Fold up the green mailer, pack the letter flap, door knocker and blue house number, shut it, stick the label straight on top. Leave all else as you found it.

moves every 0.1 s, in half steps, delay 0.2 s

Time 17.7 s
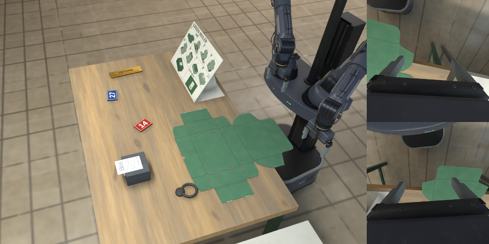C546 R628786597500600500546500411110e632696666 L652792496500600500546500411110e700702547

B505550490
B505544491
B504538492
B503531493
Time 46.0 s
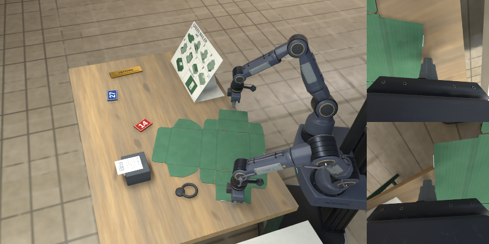C546 R578832608500600504491504401000e639725600 L563832453499600496491496401000e626727443

R504524500 L500524502
R502508500 L500508500
hold
hold
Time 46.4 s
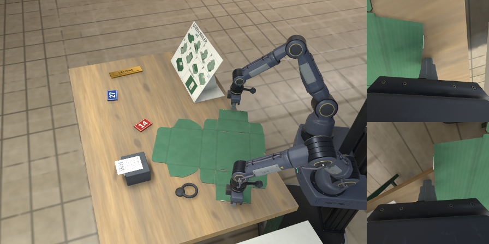C546 R578835608500600504491504401000e637726600 L563835454499600496490496401000e623728443

R501504492 L503504508
R503500484 L503500514
R503500482 L503500518
R501500486 L503500514
R501496492 L503494508
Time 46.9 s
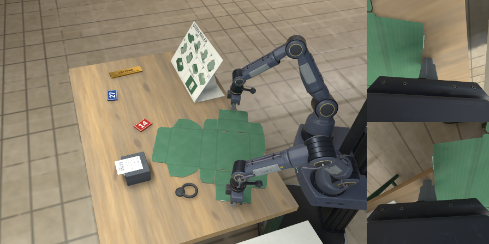C546 R578835606500600505491505401000e637726599 L563835455499600495490495401000e623728444

R501488492 L503488508
R501474490498500500500 L503474510
R499462486 L503462512
R498454480 L501454518
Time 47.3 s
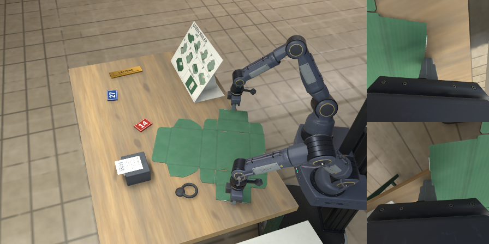C546 R578834606500600505490505401000e638725599 L563834455499600495490495401000e624727444

R498448476 L502448524
R497446466 L505446536
R497450460 L505450540
hold
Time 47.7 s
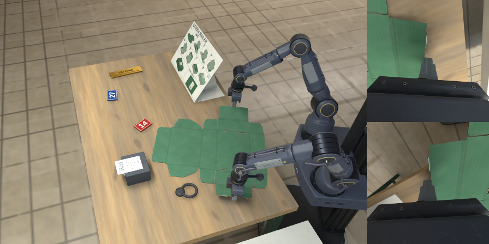C546 R578825603501600505490505401000e643721597 L563825458499600495490495401000e629724446

R502498494 L500498506
R503530518 L499528484
R505550532 L497548468
R505544532 L497544468
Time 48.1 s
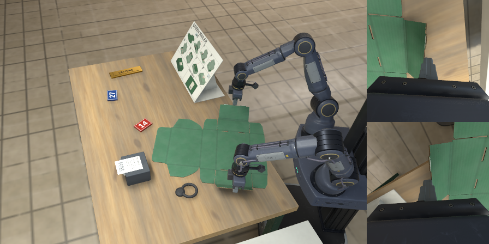C546 R577821600500600505490505401000e643721597 L563821461499600495490495401000e629723446

R498520526 L494522474
R469478519 L467480487
R438450507 L436448505
R416456477 L421454538
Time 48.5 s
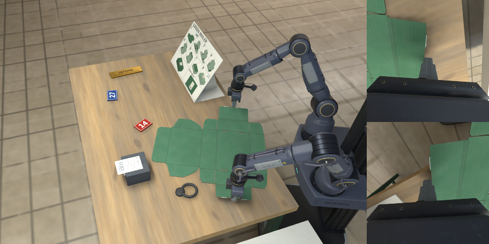C546 R577828607500600504490504401000e640724599 L562828455500600496490496401000e626726444

R412480451 L423480566
R410500433 L427500584
R416514432 L431514584
R435544443 L447544568
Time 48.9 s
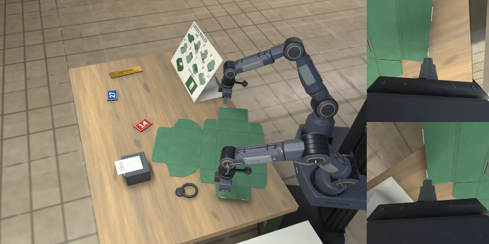C546 R559821601501600504491504401000e629730594 L546821464500600496490496401000e615733452

R457568459 L466570549
R478556478 L484556525
hold
hold
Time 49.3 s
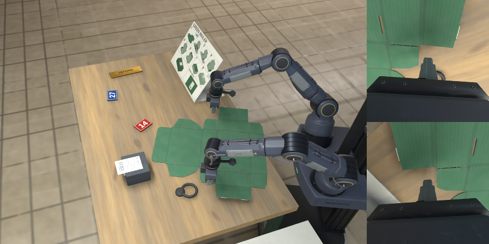C546 R547831590501600504491504401000e618740589 L536831477500600496490496401000e605743460

hold
R500512500 L500514502
R498524500 L500526504
R500520494 L503520510
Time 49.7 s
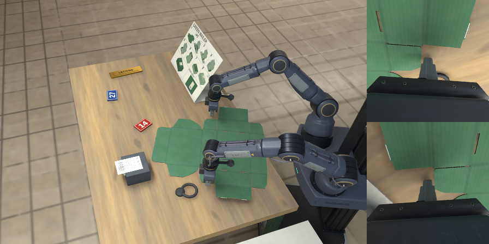C546 R547832590500600504491504401000e617740589 L535832477499600496490496401000e605743460

R501506486 L503504514
R501500484 L503500516
R501500488 L503498510
R501494492 L502492506
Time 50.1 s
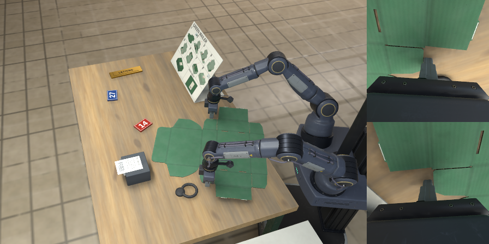C546 R546835588500600504491504401000e616741588 L535835479499600496490496401000e604744461

R501486492 L503484508
R501472490 L503472510
R501460488 L503460512
R500450478 L504450520
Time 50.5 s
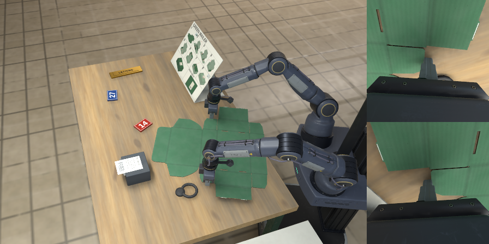C546 R546834588501600505490505401000e617740587 L535834479499600495490495401000e605743461

R498450476 L504450522
R502484496 L502486504
R504524522 L500524478
R505552534 L499550466
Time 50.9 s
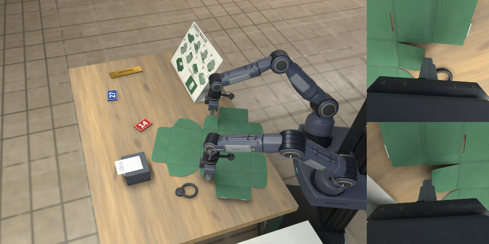C546 R546825585500600505490505401000e619738586 L536825482499600495490495401000e607740462

R504554528 L500552472e484526481
R504534504 L502536496
R501510486 L503512514
R500496478 L504496520
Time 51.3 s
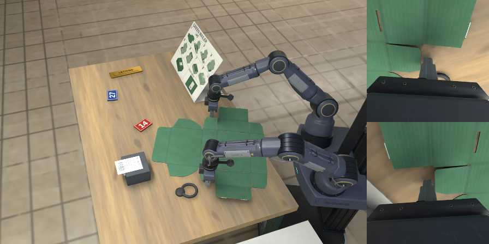C546 R546835591501600504490504401000e617741589 L535835477500600496490496401000e604744459

R501494484 L503494516
R501482486 L503480514
R498466480 L504464520
R497448464 L505448536
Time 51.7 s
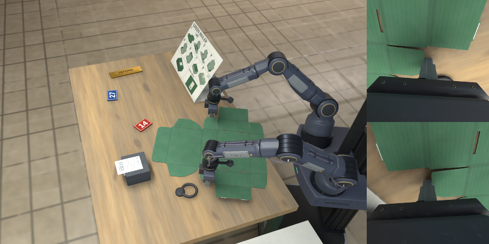C546 R546835588500600505490505401000e617741587 L535835480499600495490495401000e605743461

R496438446 L506438554
R494444424 L508444576
R493460410 L511462589
R492490402 L510490594
